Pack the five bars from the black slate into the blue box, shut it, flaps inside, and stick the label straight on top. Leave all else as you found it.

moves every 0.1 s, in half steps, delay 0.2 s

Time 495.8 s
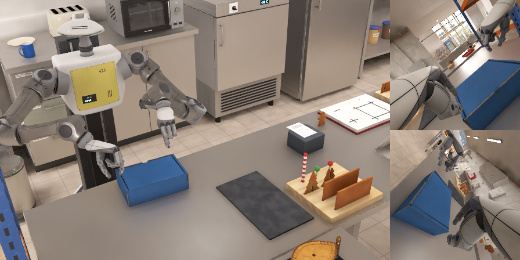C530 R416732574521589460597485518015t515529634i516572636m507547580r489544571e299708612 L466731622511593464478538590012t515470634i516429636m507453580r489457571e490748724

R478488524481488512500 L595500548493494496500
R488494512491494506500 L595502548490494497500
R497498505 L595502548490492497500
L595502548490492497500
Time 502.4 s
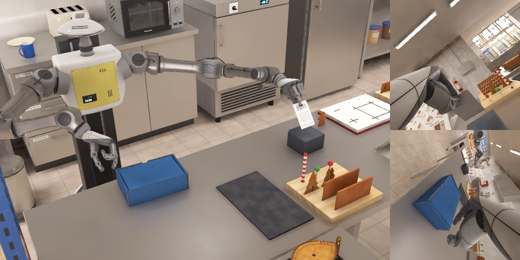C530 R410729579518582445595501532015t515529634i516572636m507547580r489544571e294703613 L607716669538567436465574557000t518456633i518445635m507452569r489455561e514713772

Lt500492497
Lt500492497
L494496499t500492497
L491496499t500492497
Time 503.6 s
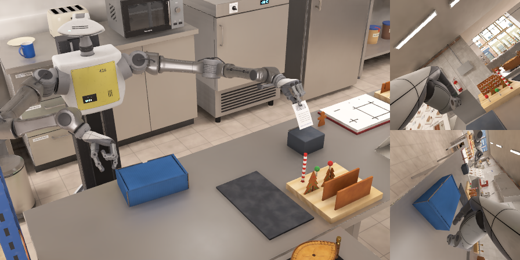C530 R410729579517582446595501532015t515529634i516572636m507547580r489544571e294703613 L606716668538567436465574557000t518456633i518444635m507451568r489453560e514713773

L395500453498502499500t499492497
L399500455498502499500t499492497
L398500456497502498500t499492497
L398498456496502500500t499492498
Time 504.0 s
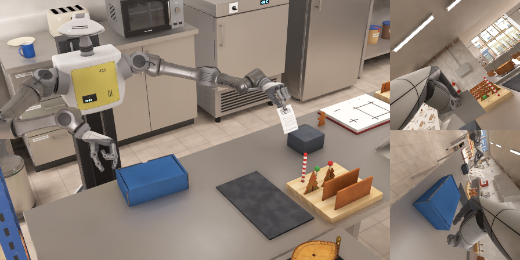C530 R410729579517582446595501532015t515529634i516572636m507547580r489544571e294703613 L586716659538567436466575557000t518456633i518444635m507451568r489453560e510728775

L398500456t499492498
L396500455498504499500t499492497
L399500455t499492497
L400500456t499492497
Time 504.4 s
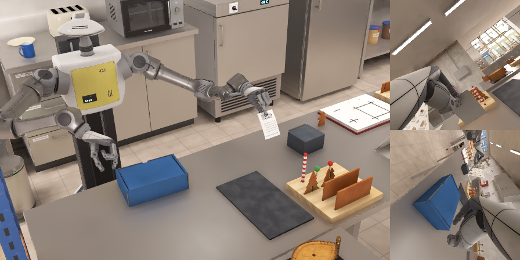C530 R410728579517582446595501532015t515529634i516572636m507547580r489544571e294703613 L564717650538565434467576556000t517456634i518444635m507451568r489453560e503744768

L398500456497502501500t499492497
L398500456t499492497
L400498456498504499500t499492497
L400498456t499492497
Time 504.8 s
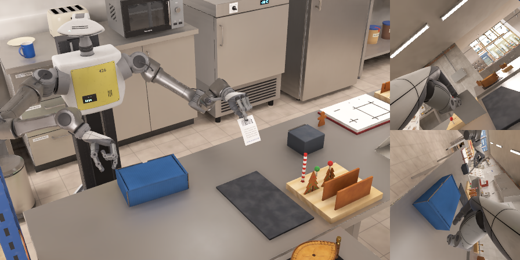C530 R410729579517582446595501532015t515529634i516572636m507547580r489544571e294703613 L542717640537564433468577556000t517456633i518444635m507451568r489453560e496754758

L400500456t499492497
L400500456497502501500t499492498
L399500458497504501500t499492498
L399500458t499492497
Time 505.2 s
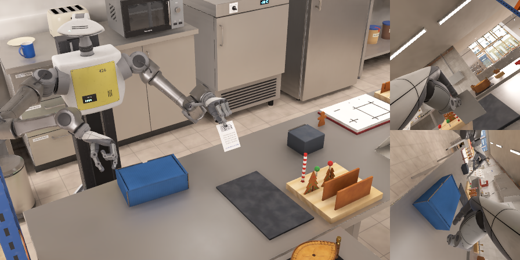C530 R410729579517582446595501532015t515529634i516572636m507547580r489544571e294703613 L520717630536563432469577555000t517456633i518445635m507451568r489453560e488762745

L402500457t499492497
L402500457498502499500t499492497
L401500459t499492497e449512445
L401502459498502499500t499492497
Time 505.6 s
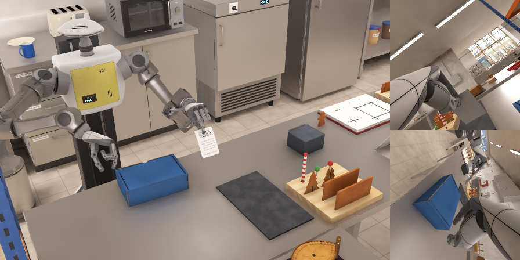C530 R410729579518582446595501532015t515529634i516572636m507547580r489544571e294703613 L498718620535563430470578555000t517456633i518445635m507451568r489453560e476767732

L402500457497504501500t499492497
L402500457t499492497
L401500459t499492498e463490454
L401500459498502499500t499492498e501472461
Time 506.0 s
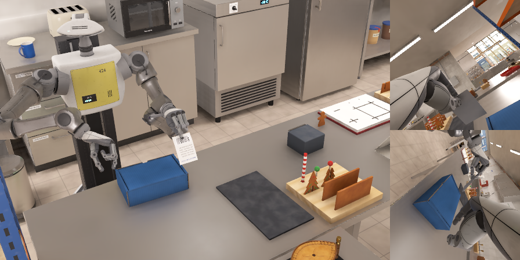C530 R410729579518582446595501532015t515529634i516572636m507547580r489544571e294703613 L476718610534561429471579554000t517456633i518445635m507451568r489453560e464770720

L407504460498504499500t499492497e504470463
L422514467t499492497i502511496e502476471
R507498504502500501500 L437526476t499492497e496488484
R529506506511500505500 L464540497499502502500t499492497e493510508
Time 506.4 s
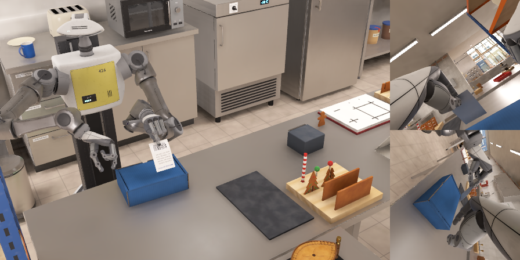C530 R410729579518582446595501532015t515529634i516572636m507547580r489544571e294703613 L454719601534560428472580553000t517456634i518444635m507451568r489453560e459766711

R551512508521500508500 L486548515t498492498
R563514508525500508500 L497550524t498492498
R563514508525500508500 L492548525t499492497
R559514508525500508500 L490546524t499492497
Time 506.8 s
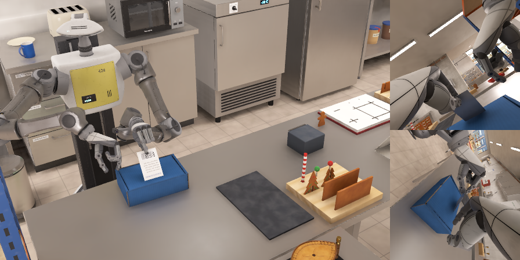C530 R415731580515587453595501532015t515529634i516572636m507547580r489544571e301702612 L445727599533560427472580553000t517456633i519445635m507451568r489453560e457767712

R553512509524500507500 L492540521t499492497
R535508507514500504500 L495524511t499492497
R517502503506500501500 L499510506t499492497
Lt499492497e507496500
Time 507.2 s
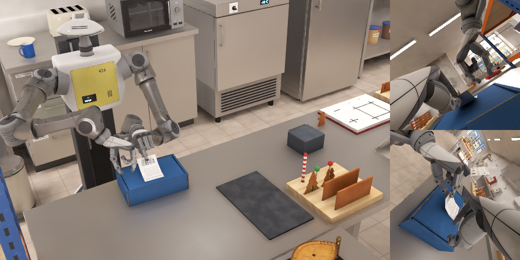C530 R428735581509595471595501532015t515529634i516572636m507547580r489544571e319702610 L443737603532560427472580553000t517456633i519445635m507451568r489453560e455774720

R501498503 Lt499492497
Lt499491497
Lt499491497
Lt499491497
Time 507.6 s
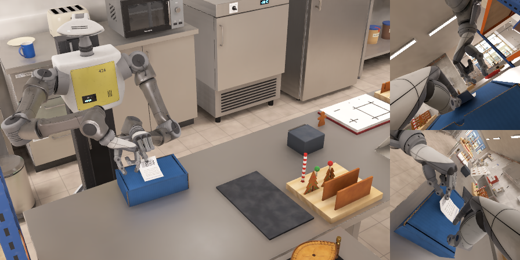C530 R430735582508596474595501532015t515529634i516572636m507547580r489544571e321702610 L443739604532560427472580554000t517457633i519445635m507451568r489453560e456774721

Lt499492497
R501498503 L502498504t499492497
R502498504 Lt499492497
Lt499491497
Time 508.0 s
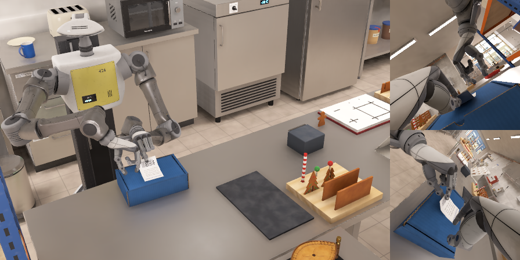C530 R430735582508596474595500532015t515529634i516572636m507547580r489544571e321702610 L443739604532560427472580554000t517457633i519445635m507451568r489453560e456774721

Lt499491497
Lt499491498
Lt499491498
R521500515 L499498502500496500500t499491497
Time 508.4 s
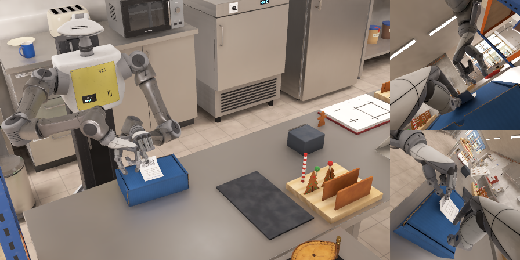C530 R431735582508596474595500532015t515529634i516572636m507547580r489544571e322702610 L443739604532560427472580554000t517457633i519445635m507451568r489453560e456774721

R552506534502500501500 L497498501500492500500t499492497e500492488
R573510545503500502500 L497498501t499492497e505490489
R579510548503500502500 L499498502500498500500t499492497e504496493
R554516538 Lt499492497
